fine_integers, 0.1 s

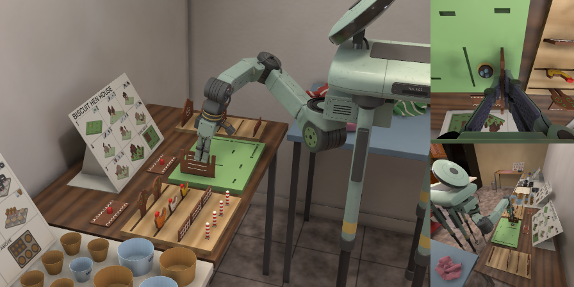R 604 145 95, 21 1 -98, -3 100 1, 6. Base. Camera 57 1610 926, 29 -85 -45, -95 -33 1
60432,14510,9543,-480,29272,136,592,0,0,0

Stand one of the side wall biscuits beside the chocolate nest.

60284,14444,9247,-482,29272,138,767,-5,-6,0
